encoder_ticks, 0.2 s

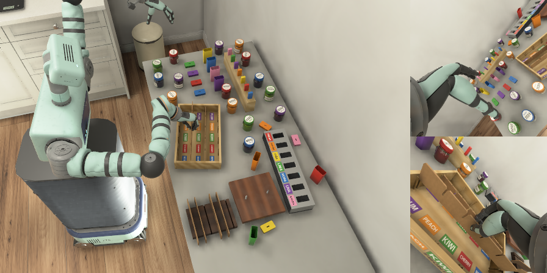R joints 96 33 -77 102 79 -106 123, 542 11 934, 11 -6 -99, 99 1 11, 0, tips 13 34 104, 19 45 105, 3 44 106. L joints 21 136 15 97 150 -83 47, 440 345 1248, 0 0 -100, -100 0 0, 81, tips 13 10 103, 18 -89 104, 3 -90 105. Torso joints 198. Base. Camera 521 -878 2158, 5 56 -82, 100 -9 0
3141,2428,1170,3210,2952,839,3452,0,13,34,104,19,45,105,3,44,106,2291,3596,2219,3153,3758,1098,2586,81,13,10,103,18,-89,104,3,-90,105,198,0,0,2048

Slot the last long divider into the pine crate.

3128,2435,1172,3218,2933,855,3454,0,14,47,99,17,36,101,4,39,103,2292,3595,2218,3153,3758,1098,2586,81,13,10,103,18,-89,104,3,-90,105,198,0,0,2048
